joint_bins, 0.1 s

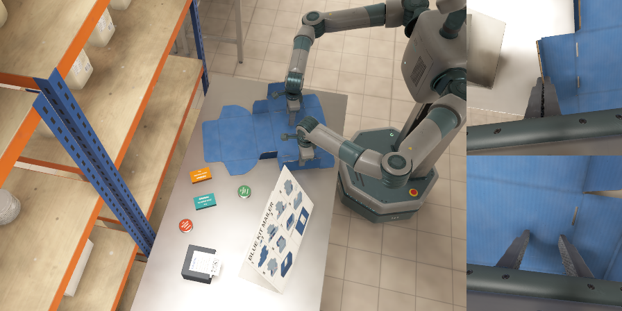R joints 78 16 -88 85 -101 87 -109, 633 -18 15, 0 0 -100, -2 -100 0, 60. L joints 93 44 -98 94 -88 84 -130, 644 278 95, 0 0 -100, -1 -100 0, 2. Torso joints 684. Base. Camera 959 1125 1626, -2 -52 -86, -99 11 -5

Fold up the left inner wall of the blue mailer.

128 128 128 128 128 128 128 119 130 123 127 128 127 133 133 0 128 128 128 128
